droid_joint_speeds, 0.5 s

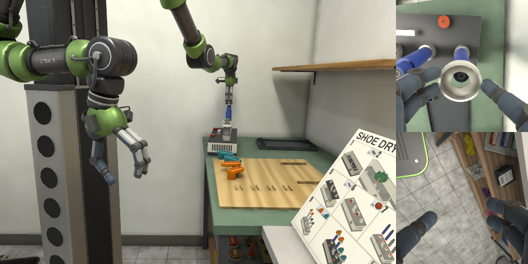R joints 0 -46 139 0 -111 0, 198 -218 192, 37 0 -93, 93 0 37, 60, tips 0 -39 145, 12 38 146, -12 38 146. L joints 81 40 56 -12 -58 -161, 163 900 245, 1 -1 -100, -13 99 -1, 46, tips 0 31 145, 12 -33 147, -12 -32 147. Torso joints 791. Base. Camera 520 -685 396, -32 92 -21, 94 33 1

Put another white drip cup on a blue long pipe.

[-0.01, 0.00, 0.00, 0.00, 0.00, 0.01, 0.52, 0.000, 0.000, 0.000, 0.000, 0.000, 0.000, 0.000, 0.000, 0.000, 0.00, 0.01, -0.02, 0.00, 0.01, 0.00, 0.75, 0.000, 0.000, 0.000, 0.000, 0.000, 0.000, 0.000, 0.000, 0.000, 0.000, 0.000, 0.000, 0.000]
